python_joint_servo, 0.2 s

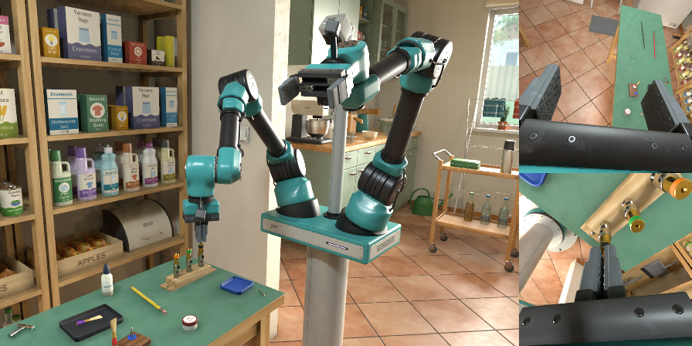R joints -23 49 94 -25 48 163, 650 -34 112, 0 0 -100, 86 -52 0, 3. L joints 1 12 102 -107 11 -89, 714 347 512, 92 7 -39, 8 -100 1, 94. Camera 1364 788 518, -74 -64 -20, -65 76 3
right.servo_j([-0.400, 0.849, 1.648, -0.442, 0.840, 2.844])
right.gripper.move(0.003)
left.servo_j([0.016, 0.214, 1.776, -1.871, 0.197, -1.552])
left.gripper.move(0.094)

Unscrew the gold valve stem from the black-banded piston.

right.servo_j([-0.400, 0.849, 1.649, -0.443, 0.839, 2.632])
right.gripper.move(0.000)
